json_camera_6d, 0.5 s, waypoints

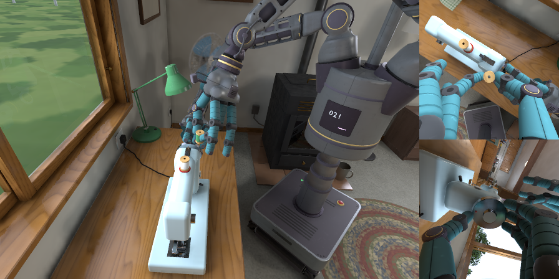R -82 43 939, -3 57 -82, 42 -74 -53, 93, tips 0 -60 232, 37 51 234, 0 61 235, -37 50 234. L -31 -28 828, -39 87 30, -50 -47 72, 22, tips 0 27 231, 37 -125 232, 0 -23 234, -37 -125 232. Camera 768, 5 -82 -57
{"right": {"position": [-0.082, 0.043, 0.939], "rotation": [0.908, 0.359, 0.215, 0.417, -0.740, -0.528], "gripper": 0.093, "thumb": [0.000, -0.060, 0.232], "index": [0.037, 0.051, 0.234], "middle": [0.000, 0.061, 0.235], "ring": [-0.037, 0.050, 0.234]}, "left": {"position": [-0.031, -0.028, 0.828], "rotation": [-0.772, -0.127, -0.623, -0.505, -0.472, 0.723], "gripper": 0.022, "thumb": [0.000, 0.027, 0.231], "index": [0.037, -0.125, 0.232], "middle": [0.000, -0.023, 0.234], "ring": [-0.037, -0.125, 0.232]}}

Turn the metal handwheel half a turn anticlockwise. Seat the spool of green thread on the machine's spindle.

{"right": {"position": [-0.080, 0.043, 0.940], "rotation": [0.912, 0.352, 0.212, 0.410, -0.743, -0.529], "gripper": 0.095, "thumb": [0.000, -0.061, 0.232], "index": [0.037, 0.053, 0.234], "middle": [0.000, 0.063, 0.235], "ring": [-0.037, 0.051, 0.234]}, "left": {"position": [-0.052, -0.023, 0.820], "rotation": [-0.773, -0.127, -0.622, -0.505, -0.472, 0.723], "gripper": 0.007, "thumb": [0.000, 0.017, 0.228], "index": [0.037, -0.124, 0.232], "middle": [0.000, -0.006, 0.227], "ring": [-0.037, -0.125, 0.232]}}
